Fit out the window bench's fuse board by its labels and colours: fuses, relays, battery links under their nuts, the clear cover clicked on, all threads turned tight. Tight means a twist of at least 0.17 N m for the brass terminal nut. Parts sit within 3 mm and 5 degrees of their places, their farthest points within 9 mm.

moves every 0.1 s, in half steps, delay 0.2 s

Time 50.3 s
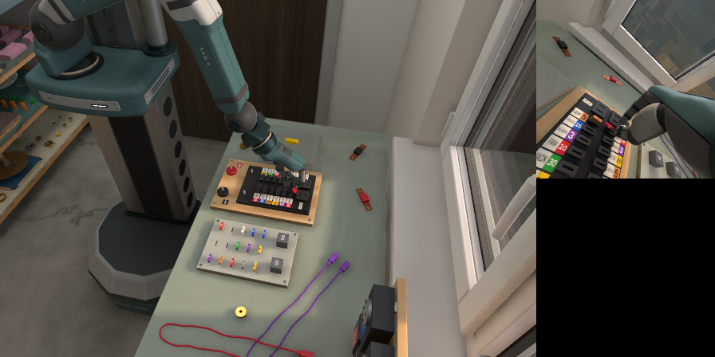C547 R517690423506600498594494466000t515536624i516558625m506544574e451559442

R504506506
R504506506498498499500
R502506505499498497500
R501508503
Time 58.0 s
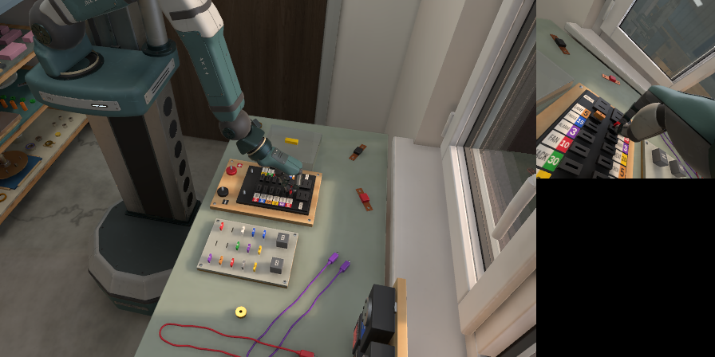C547 R516694422513599496593486465000t516540624i516554625m506545563e453563441

R497506501
hold
Rt504525489i504474487
R496510500t506536480i507464477m500500501
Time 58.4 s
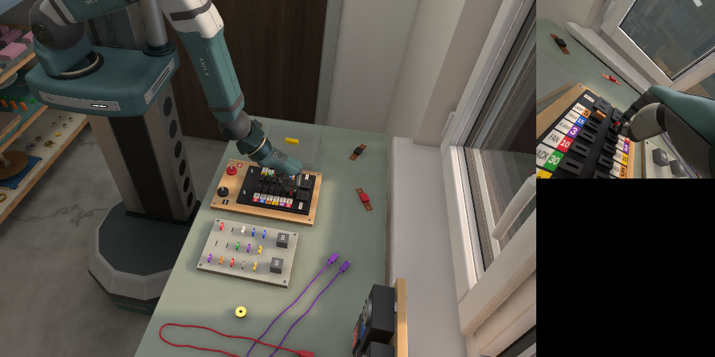C547 R516694422513599496593486465000t516541624i518554625m506545563e453563441

R495512502t506537478i507463475
R495512502t506537478
R495514502
R493518501
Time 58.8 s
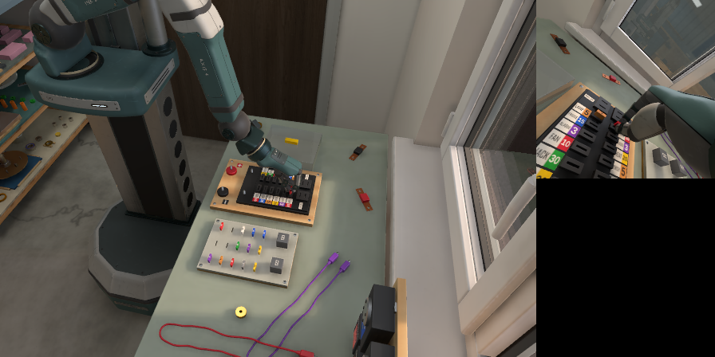C547 R516694422513599496593486465000t516542624i517554625m506545563e453563441

R492522503
R489526504
R489526504
R490524502
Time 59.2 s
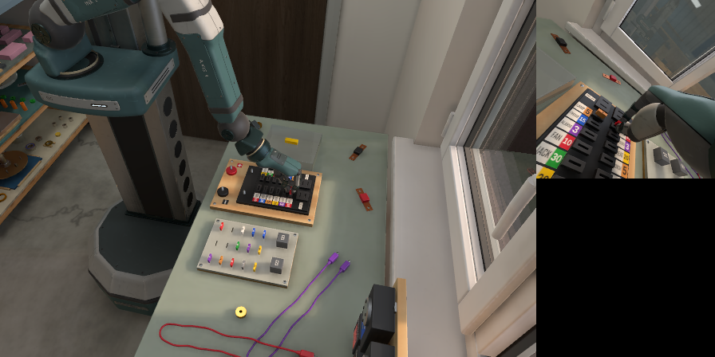C547 R516695422514599496593485465000t515543623i517556626m506545563e454564441

hold
R496514500
R498508499
R498508499
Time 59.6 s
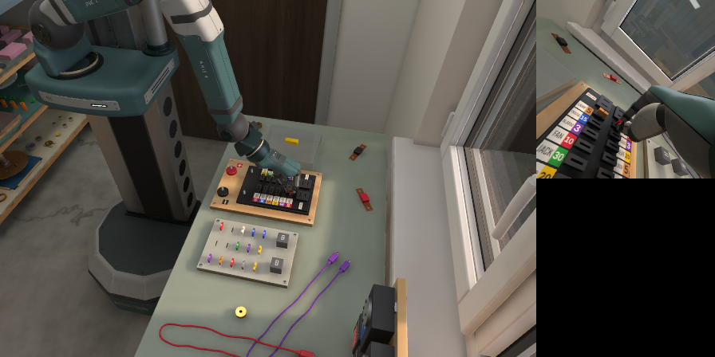C547 R516695423514599496593485465000t515544622i517556626m506545563e454564441

hold
hold
R495516502t506536478i508459473m500500499
R491522505i509459473
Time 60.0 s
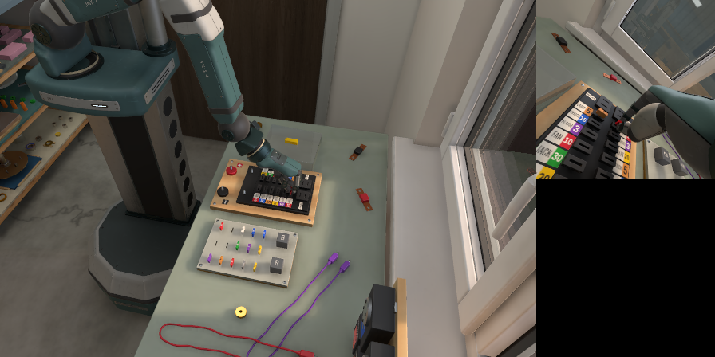C547 R516695422513599496593486465000t515544622i517556626m506545563e454564441

R489526504
R488530503t507535478
R488530503
R490524502
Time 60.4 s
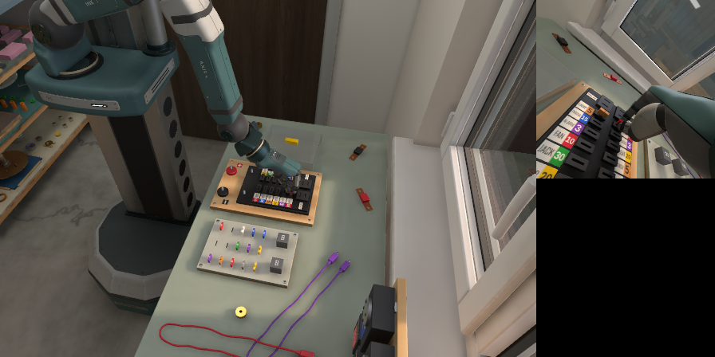C547 R515696423514599496593485465000t513547621i516559626m506545563e454564441

R496514500t507527483i510452471
R498508499
R498506499
hold
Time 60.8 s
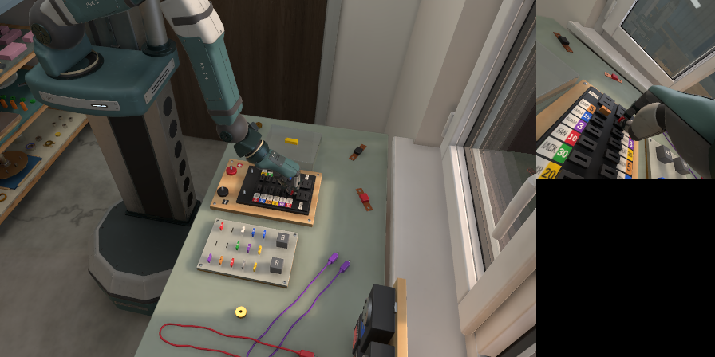C547 R515696423514599496593485465000t514552619i516562627m506545563e454565441

R498508499
hold
Rt506526484i509455474
R498506499t505520489i507461480m500500499
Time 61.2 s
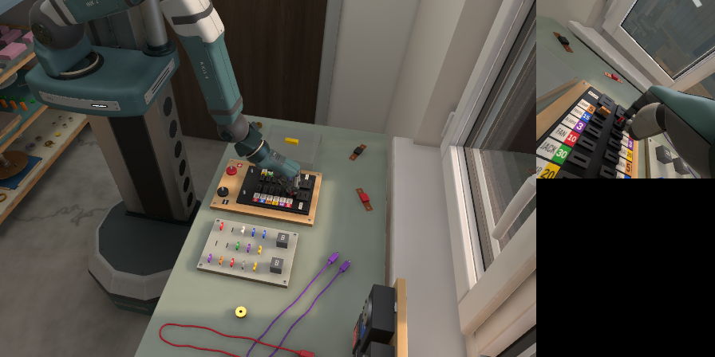C547 R515696423513599496593486465000t514551620i516562627m506545563e454565441

R500506500t504513494i505467486
R501504498t503507497i504475491m500501499
R503504499t502502499i502482494
R504504500t502501500i501486496
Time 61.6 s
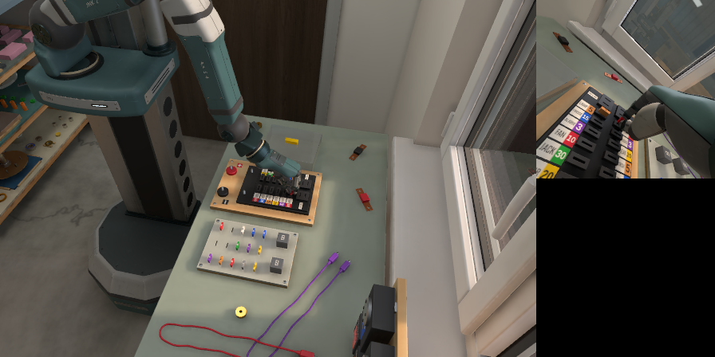C547 R515696423513599496593486465000t514549621i517561627m506545562e454565441

R504504500t502500501i501489497m500500501
Rt502500500i501491497m500499502
Rt502501500i501492498
Ri500494498m500499503
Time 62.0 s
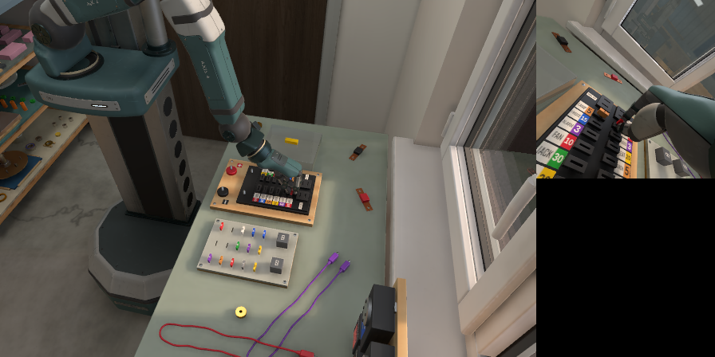C547 R516696422513599496593487465000t514543623i516558627m506546562e454564441

Rt501502500m500499503
Rt501502500i500496499m500500502
R499502502t500501500i500499500m500500499
R500500500t500500499i500502500
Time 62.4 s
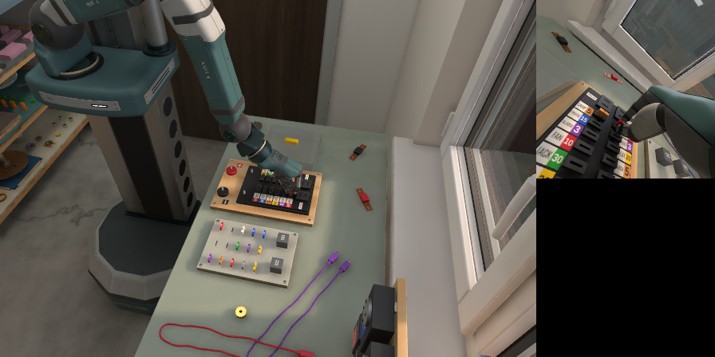C547 R516696423513599496593487465000t514541624i516557626m506544565e454565441

R500500500t500498499i500503500m500500498
hold
R500498500t500499500
R500494500m500500502
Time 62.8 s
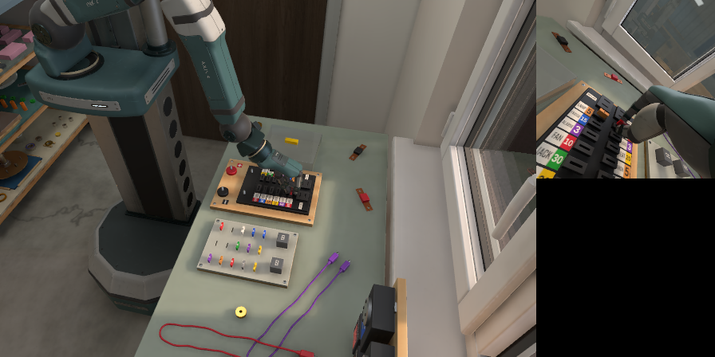C547 R516696423513599496593487465000t514540623i516559626m506545564e454564441

R500490500t501498501i500499500m500498504
R500486500m500499507
R500484500t501498501i500498499m500500505
R500484500m500500503
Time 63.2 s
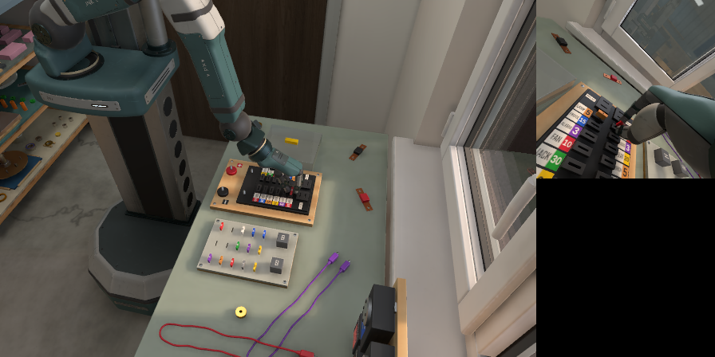C547 R516694423513599496593487465000t514538624i516560626m506543566e453564441

R500480500t500499500m500500502
R500478500m500500502
R499486502m500500502
Rm500500502
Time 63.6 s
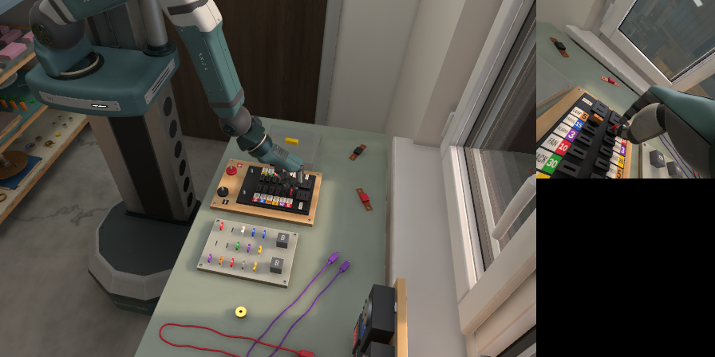C547 R516690422513599496593487465000t515537624i516558625m506543571e451559442

Rm500500502
hold
Rm500500501
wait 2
Rt501499500
R500500500t514505500i499511502m499500506
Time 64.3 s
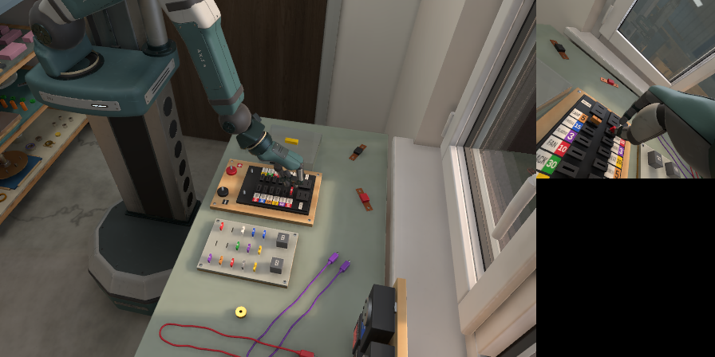C547 R516689423513599496593487465000t515536624i516558625m506543574e451559442

Rt538520491i498543499m498511532
Rt547537477i505568486m496554551
Rt535549462i509566475m497598529
Rt506551456i509542476m498598495
Rt494534469i507519485m502560476
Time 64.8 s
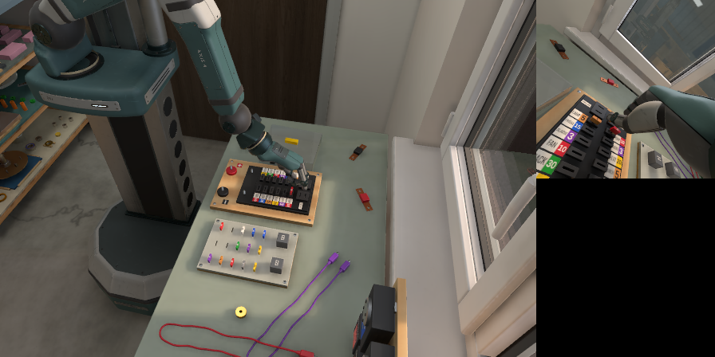C547 R516689423513599496593487465008t550553617i515598625m504554608e451559442

Rt495515485i504508492m502516488
Rt499504496i502495503m502497502
Rt502499500i499472512m501478513
Rt502496504i498451509m500455512
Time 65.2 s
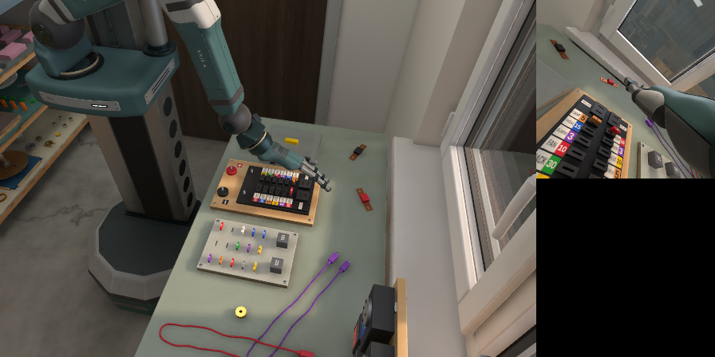C547 R516689423513599496593487465029t560601575i525640601m504650605e451559442

Ri498453500m500446502
Rt503496503i499468492m500458493
hold
Rt501498501
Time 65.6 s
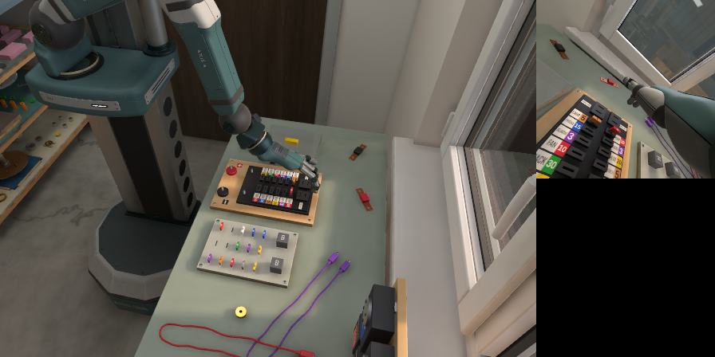C547 R516689423513599496593487465000t563598578i524589610m504597617e451559442

Rm500498499
Rt500499501i499487493m500485492
R500500500498500495500
R502502501497500492500i499488492m500487492
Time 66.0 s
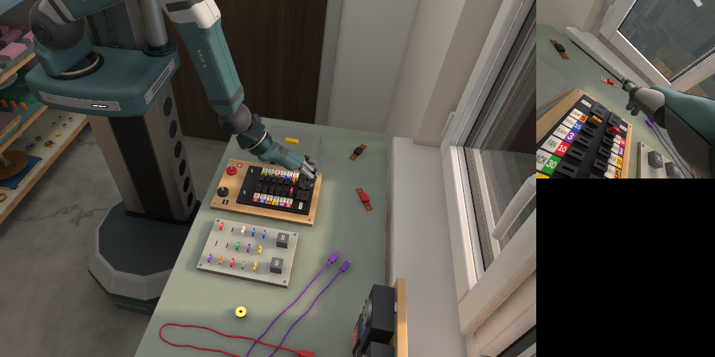C547 R516689423513599496593487465000t564596579i523580605m505584611e451559442

R504504502495498487500i500490491m500489490
R504504502494498484500i500491491m500490490
R504506502494500484500i500492490m500491489
R504506502494500484500i500494490m500493489
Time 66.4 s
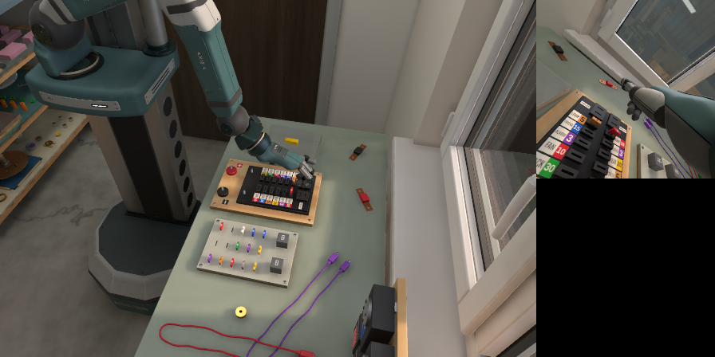C547 R517690423518598494592481466000t564595580i522565595m505567601e452560442

R503504503494498484500i500494490m500493489
R501504503494498484500i500494489m500493488
R504504502494500484500i500494489m500493488
R504506502495500482500i500495489m500494488
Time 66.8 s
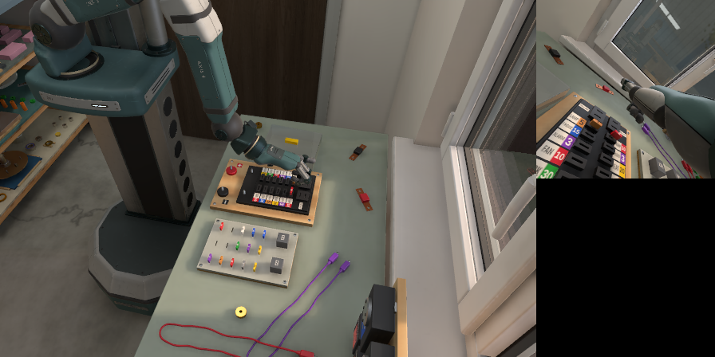C547 R518691423530595490589469468000t564595580i522556582m505556586e454565441

R504504502495500482500i500501500m501500500
R502504501494500484500t499501500i500500499m500500499
R504504502494500484500t497502500i500500498m500500498
R504504502494500484500t496502499i500500496
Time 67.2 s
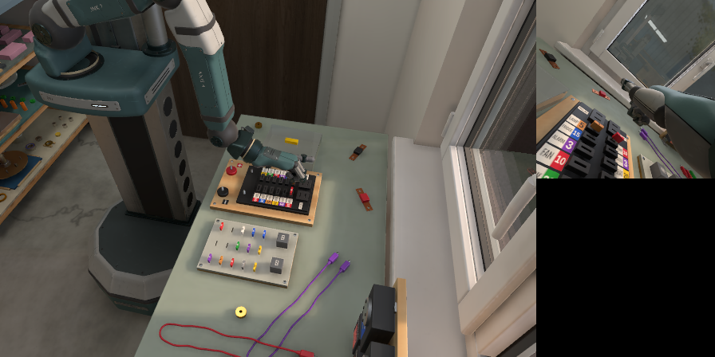C547 R520691423541590486585457470000t564595580i522550570m505549574e456570441

R504504502494500484500t496502499i500500495m500500494
R503504503494500484500t496502499i500500495m500500494
R501504503496500485500t496502499i501500495m500500494
R502502501497500488500t496502499i501501495m500501494
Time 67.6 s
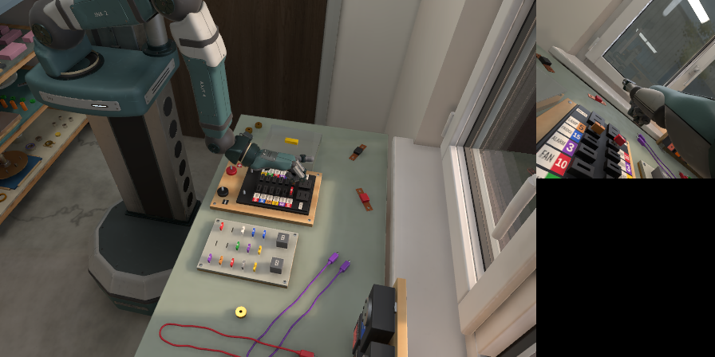C547 R521692423551584482579446473000t560598579i522551568m505550571e458576441

R502506501i501501495m500501494
R500510500t498501500i500501495m500501494
R499518502498500499500t498500500i500501495m500502494
R500522500i500502495m500502494
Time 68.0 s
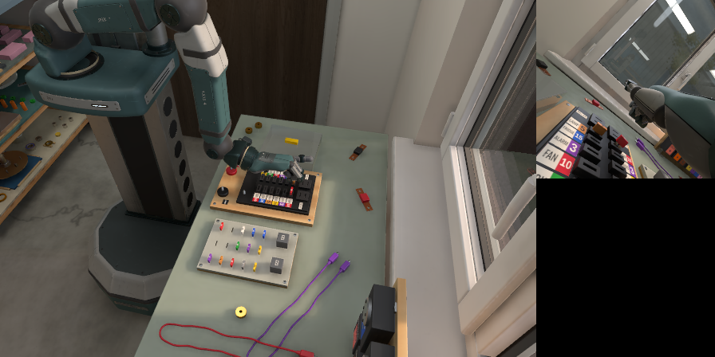C547 R522693423558579481575439474000t556600578i523550563m505550564e460581440

R500522500i500502495m500502494
R498518499i500502495m500502494
R498510499m500502494
R500504500m500503494
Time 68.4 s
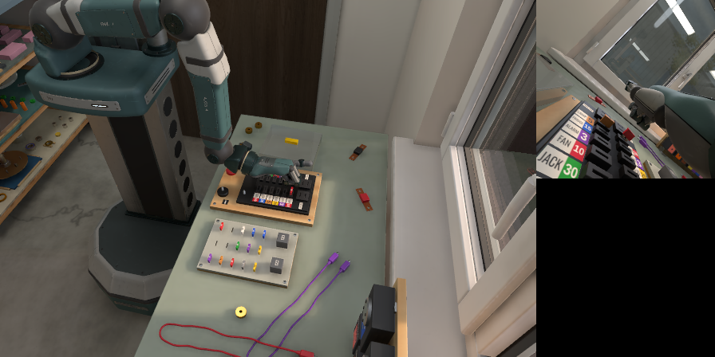C547 R522697423558579480575438475000t554600578i523549559m505548559e461585440

Rm500503495
hold
hold
R502504501
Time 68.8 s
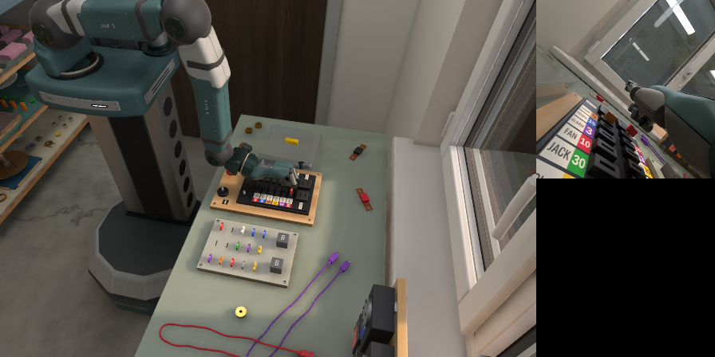C547 R521698423558579480575438475000t554600578i523547557m505546554e461586440

R502510501
R502514501
R500512500
R497510501
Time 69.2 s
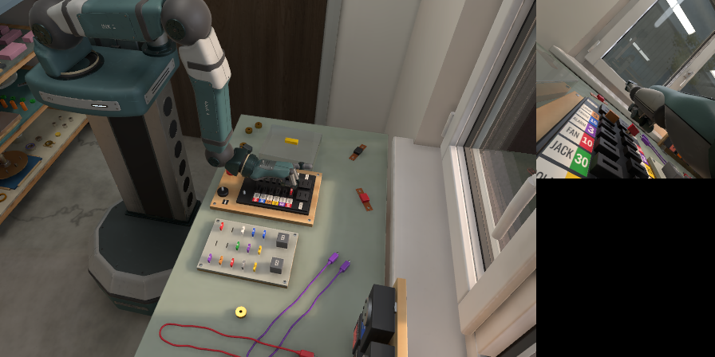C547 R522699423558579480575438475000t554600578i523547557m505546553e461587440

R497508501
R497508501
R497510501
R497518501
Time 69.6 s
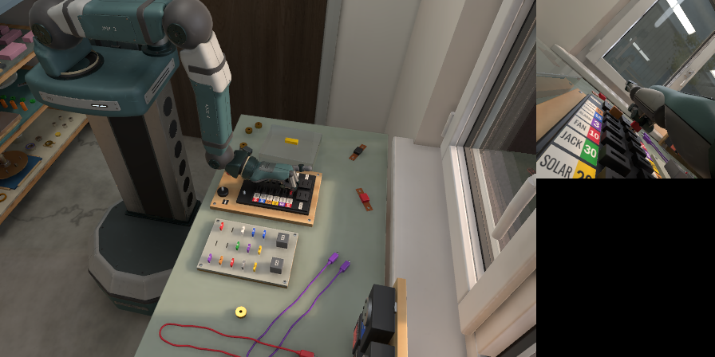C547 R522701424559579480574438475000t554600578i523547557m505546553e462589440

R497524501
R497528503502500501500
R497534503
hold
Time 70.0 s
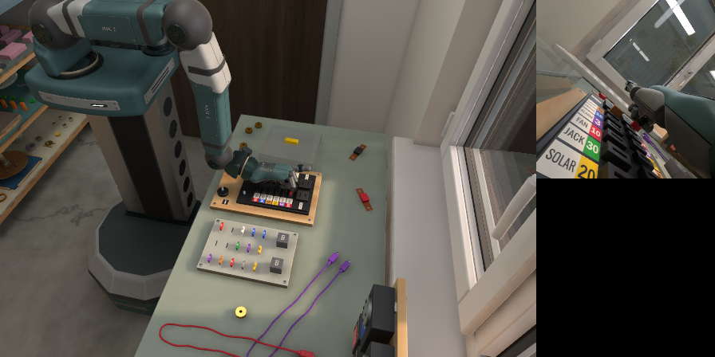C547 R521702424559578480574438475000t554600578i523547557m505546554e462590440

R499526502
R502516501
R502504501
R502492501
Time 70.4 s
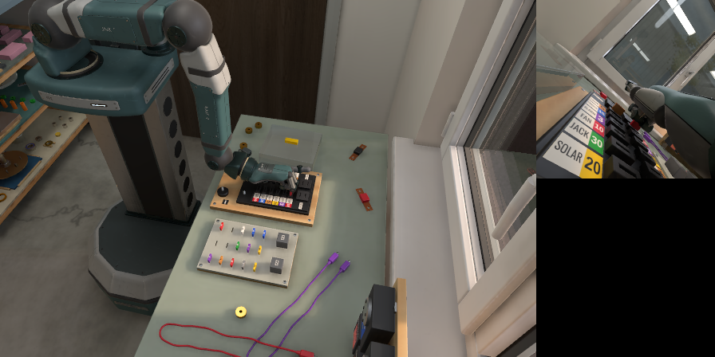C547 R521702424558578479575438476000t554600578i523547557m505546554e462591440

R504480502
R504472502502500501500
R504474502502500505500
R504474500504500515500
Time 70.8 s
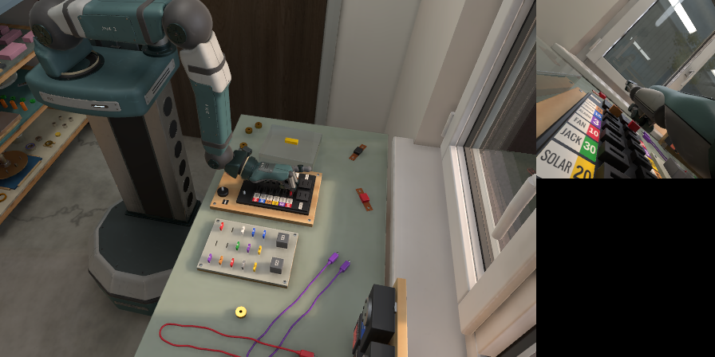C547 R521701423558579480575439475000t554600578i523547557m505546553e461588440

R500476500508500526500
R497476503511500531500
R495478502511500531500
R496480500511500531500
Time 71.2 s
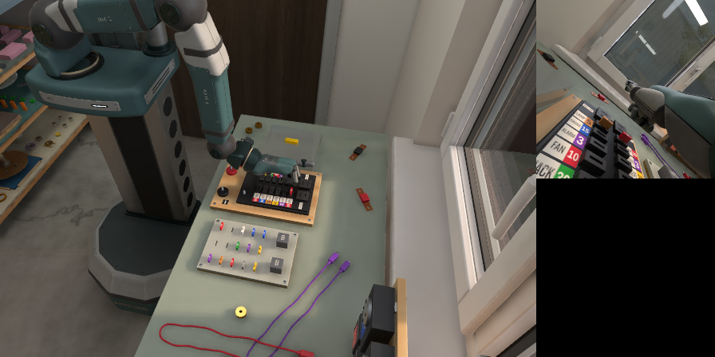C547 R521695424547587484582451472000t554600578i523547557m505546553e458574441

R496478500511500531500
R495478502511500531500
R495478502511500531500
R497482501508500526500
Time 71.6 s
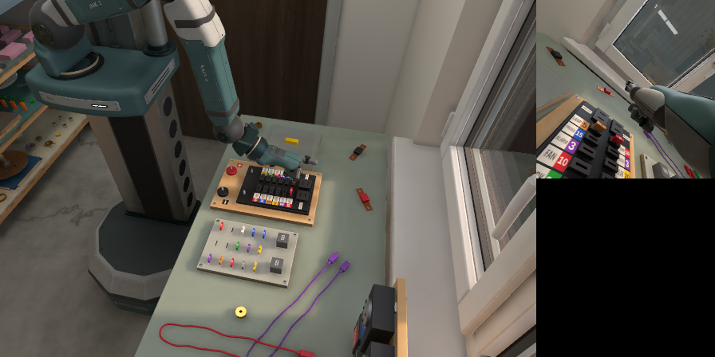C547 R520691424529595490590470469000t554600578i523547557m505546553e455565442

R498486499506500520500
R498492499503500512500
hold
hold
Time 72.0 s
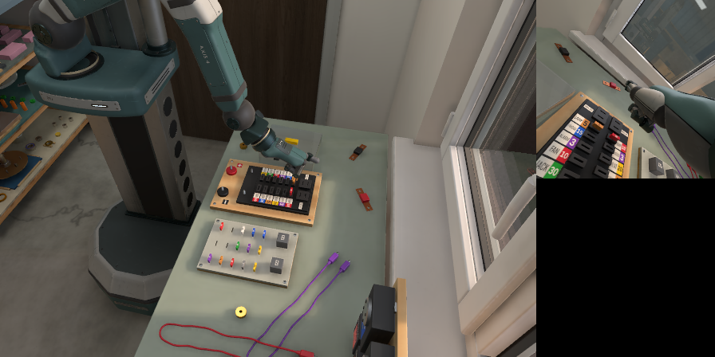C547 R518688425510599497594489468000t554600578i523547557m505546553e451558443

hold
Rt502498501i500498496m500503495
Rt515484511i500486514m500501497
Rt516454531i498491545m501498503
Rt493422544i496525569m501498516
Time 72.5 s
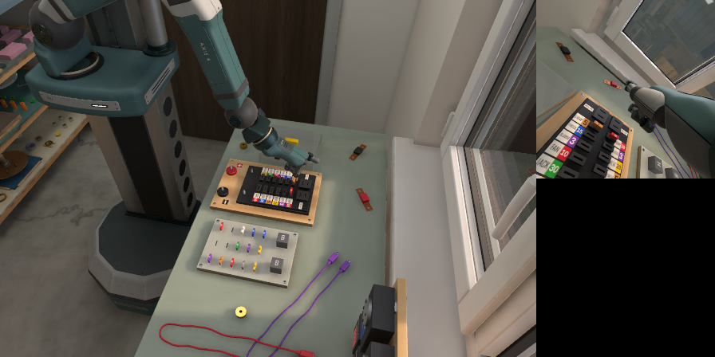C547 R518687425508600497594491468000t555599579i523545555m505545552e451557444

Rt453412536i494570554m501499520
Rt446429517i495565525m500501517
Rt462460501
Rt486482496i499514496m500501504
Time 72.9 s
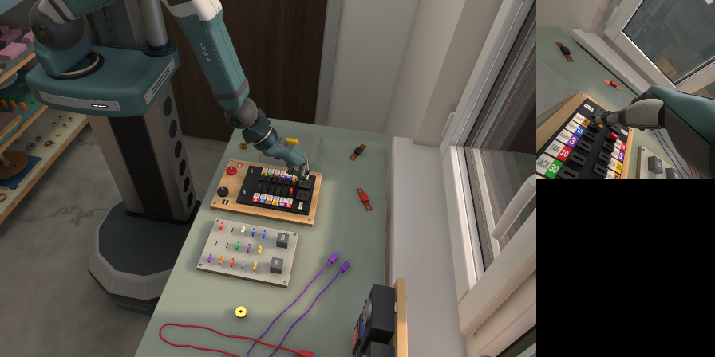C547 R518687425508600497594491468030t543516626i518581628m506542568e451557443

Rt494493498
hold
hold
hold
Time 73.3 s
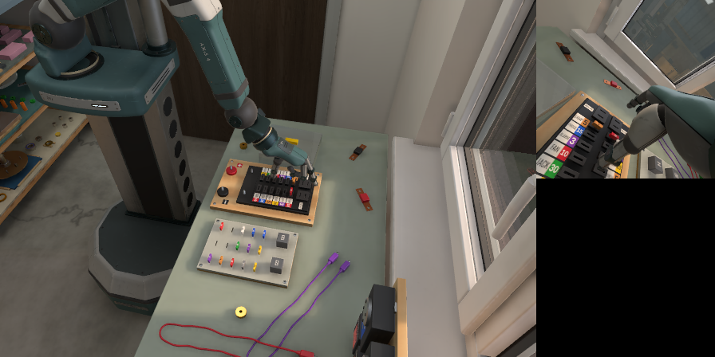C547 R518687425508600497594491468071t517488623i516605624m506543574e451557443

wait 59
R499498502t500502501i499498501
R492496509t500516501i499482502
R481494518500498500500t500513501
R466492529500496500500t500512500
R455490537500496500500t500505499i500491500
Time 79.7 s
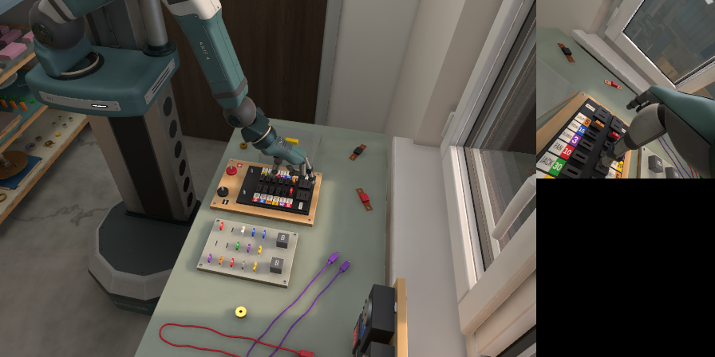C547 R517687426508600497594491468060t515495624i515595626m506543574e450557444

R461490533500496500500t500504499i500489500
R475492522t500510500i500489500
R489496510t500511500i500489500
R496500505t500509500i500487500
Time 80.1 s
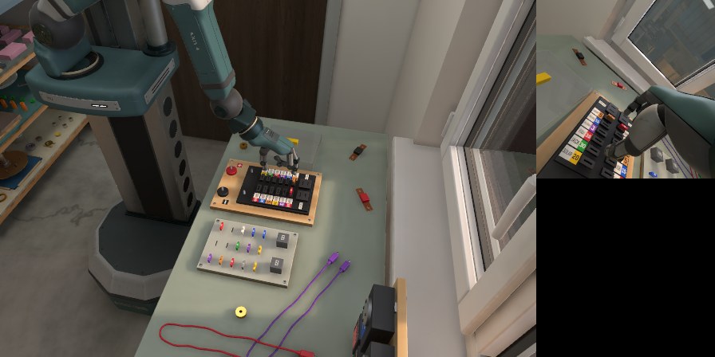C547 R509685432509600497595491471042t515505625i515580626m506543574e448552447

Rt500509500i500487500
Rt500509500i500493500
Rt500510499i500494499
Rt500512499
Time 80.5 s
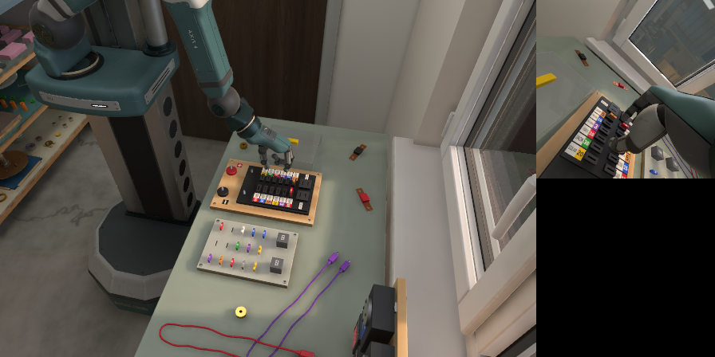C547 R508685433509600498595491471023t515517625i515566626m506543574e448552447

Rt500503500
Rt501512497i503485495m500500499
Rt500504500i500499500m500500501
hold
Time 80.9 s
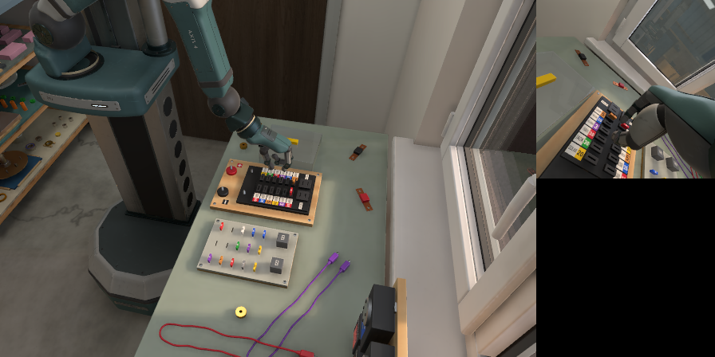C547 R508685433508600498595491471011t515527624i515562625m506543574e448552447

Rt499500501m500500501
R500500500500500500500t501511496i502489496m500500499 B504500500
Rt503527489i505473488m500500497 B514500500
Rt500505499i500496499m500500499 B529500500
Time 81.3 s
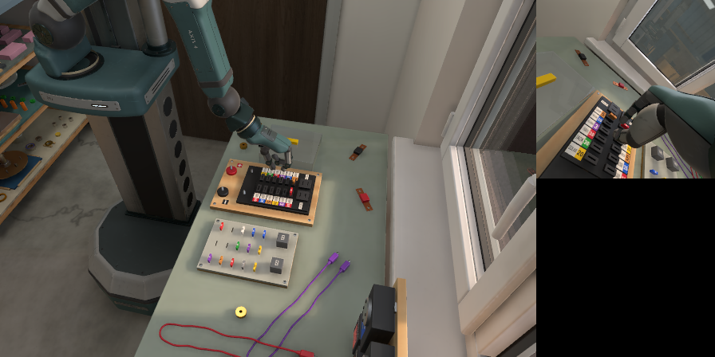C547 R508685433508600498595491471005t515532624i516560625m506544575e448552447

Rt500502501i500501501m500500497 B543500500
Rt499491503i498512504m500500502 B553500500
Rt500493502i499509502 B558500501
Rm500500502 B558500501
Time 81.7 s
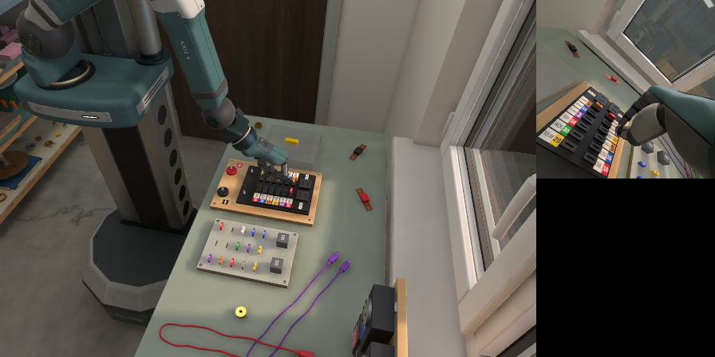C547 R505685420508600498595491471000t516539622i517552623m506544572e445552436

B553500501
B544500500
B530500500
B515500500
